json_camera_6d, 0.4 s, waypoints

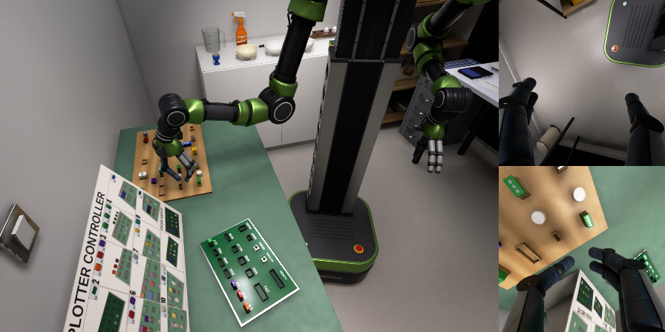R -221 34 933, 27 82 51, 94 -11 -32, 21, tips 0 -20 145, 12 18 147, -12 18 147. L 619 -19 998, -1 93 38, 14 -37 92, 126, tips 0 75 145, 12 -74 147, -12 -74 147. Base. Camera 1594, -4 -72 -69
{"right": {"position": [-0.221, 0.034, 0.933], "rotation": [0.201, -0.568, 0.798, 0.941, -0.113, -0.318], "gripper": 0.021, "thumb": [0.000, -0.020, 0.145], "index": [0.012, 0.018, 0.147], "middle": [-0.012, 0.018, 0.147]}, "left": {"position": [0.619, -0.019, 0.998], "rotation": [-0.990, -0.059, 0.125, 0.138, -0.374, 0.917], "gripper": 0.126, "thumb": [0.000, 0.075, 0.145], "index": [0.012, -0.074, 0.147], "middle": [-0.012, -0.074, 0.147]}, "base": [0.000, 0.000, 0.000]}

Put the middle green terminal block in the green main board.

{"right": {"position": [-0.267, -0.026, 1.017], "rotation": [0.280, -0.548, 0.788, 0.935, -0.030, -0.353], "gripper": 0.020, "thumb": [0.000, -0.020, 0.145], "index": [0.012, 0.018, 0.147], "middle": [-0.012, 0.018, 0.146]}, "left": {"position": [0.619, -0.019, 0.998], "rotation": [-0.990, -0.059, 0.126, 0.139, -0.374, 0.917], "gripper": 0.126, "thumb": [0.000, 0.075, 0.145], "index": [0.012, -0.074, 0.147], "middle": [-0.012, -0.074, 0.147]}, "base": [0.000, 0.000, 0.000]}
